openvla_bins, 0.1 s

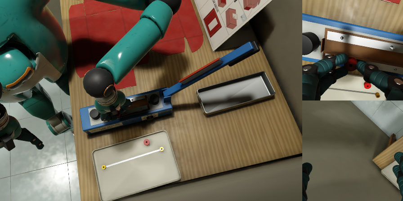R -335 146 543, -19 70 69, 54 -51 67, 126, tips 0 -75 146, 12 74 147, -12 74 147. L -113 40 767, 5 35 94, 92 -38 9, 12, tips 0 14 145, 12 -15 146, -12 -14 146. Base. Camera 829, -5 -34 -94

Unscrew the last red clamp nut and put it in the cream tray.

128 128 128 128 128 128 255 128 128 128 128 128 128 128 128 128 128 128 128 128 123 116 0 128 130 129 128 126 129 128 126 129 128 128 128
